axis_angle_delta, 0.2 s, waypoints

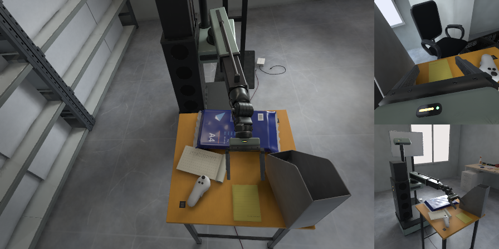R 138 -930 105, -1 -92 -39, -100 1 0, 110. Camera 70 -1276 900, -17 59 -79, 99 8 -15

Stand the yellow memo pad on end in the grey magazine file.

position: 0.0 0.0 -2.5; rotation: -1.00 0.01 0.00 1.0
